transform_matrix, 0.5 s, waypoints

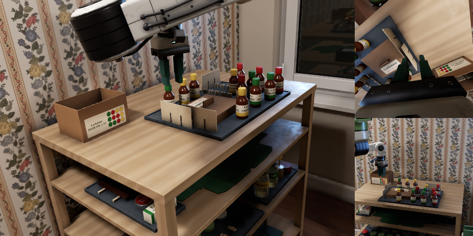R 665 5 165, 2 1 -100, 32 95 1, 30. Base. Camera 50 644 412, 64 -67 -38, -74 -66 -8
matrix: -0.947 0.322 0.016 0.665 0.322 0.947 0.005 0.005 -0.013 0.010 -1.000 0.165; gripper: 0.030
base: 0.000 0.000 0.000

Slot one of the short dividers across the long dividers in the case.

matrix: -1.000 -0.031 0.002 0.592 -0.031 1.000 0.000 -0.042 -0.002 0.000 -1.000 0.153
